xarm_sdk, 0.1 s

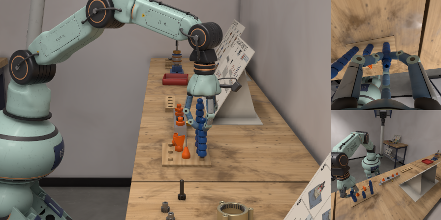R 522 -357 975, 0 1 -100, -66 -76 -1, 17, tips 0 -15 145, 15 9 145, -15 9 146. Base. Camera 405 -1854 1410, 1 97 -25, 100 -1 0
arm.set_servo_cartesian([522.0, -357.1, 974.9, -179.6, 0.6, -41.0])
arm.set_gripper_position(100)
arm.move_thumb(0.0, -14.6, 145.4)
arm.move_index(14.6, 9.2, 145.4)
arm.move_middle(-14.7, 9.2, 145.6)
base.move(0.0, 0.0, 0.0)

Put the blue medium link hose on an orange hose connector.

arm.set_servo_cartesian([520.2, -355.7, 1005.9, -179.7, 0.7, -41.0])
arm.set_gripper_position(187)
arm.move_thumb(0.0, 16.6, 123.0)
arm.move_index(-23.2, -13.0, 110.7)
arm.move_middle(24.1, -14.1, 109.8)
base.move(0.0, 0.1, 0.0)
